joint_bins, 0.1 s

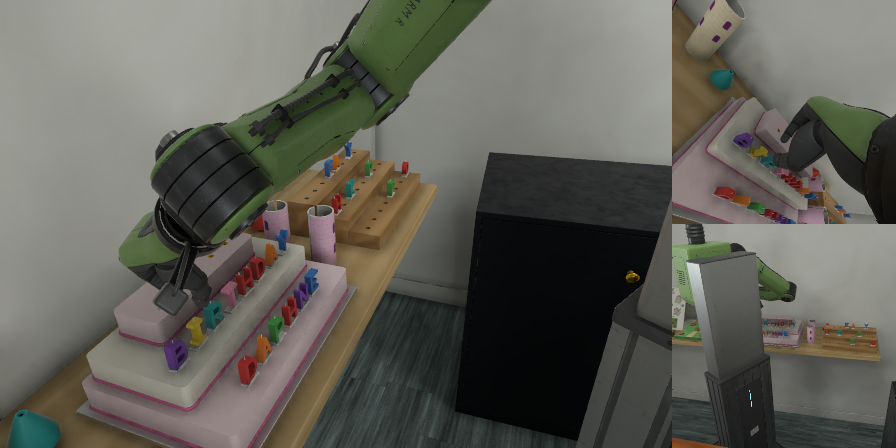R joints -26 51 130 -111 75, 258 -443 160, -32 -26 -91, 48 -87 8, 11, tips 15 29 124, 15 65 125, 6 44 72, -10 40 65. Torso joints 812. Base. Camera 381 11 478, -52 -71 -48, -79 61 -4

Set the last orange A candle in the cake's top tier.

128 128 128 128 127 28 128 128 128 128 128 128 128 128 128 128 128 128 128 128 128 128
